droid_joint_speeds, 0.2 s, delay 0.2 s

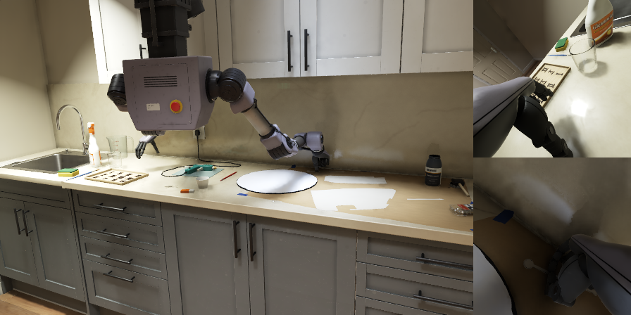R joints 26 26 62 22 -52 2, 598 -522 -2, 2 -1 -100, 97 -23 2, 0, tips 16 36 108, 21 52 110, 5 44 63, -12 42 56, -28 39 51. L joints 51 6 39 -25 -109 127, 582 424 92, 8 0 -100, 71 -70 6, 96, tips 15 12 123, 26 -105 124, 5 -106 125, -16 -106 122, -40 -102 103. Torso joints 648. Base. Camera -1324 -569 536, 94 24 -23, 23 -97 -5

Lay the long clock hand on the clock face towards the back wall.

[-0.09, 0.04, 0.26, -0.02, -0.13, 0.11, 1.00, 0.000, 0.000, 0.000, 0.000, 0.000, 0.000, 0.000, 0.000, 0.000, 0.000, 0.000, 0.000, 0.000, 0.000, 0.000, 0.00, 0.00, 0.00, 0.00, 0.00, 0.00, 0.00, 0.000, 0.000, 0.000, 0.000, 0.000, 0.000, 0.000, 0.000, 0.000, 0.000, 0.000, 0.000, 0.000, 0.000, 0.000, 0.000, 0.000, 0.000, 0.00]
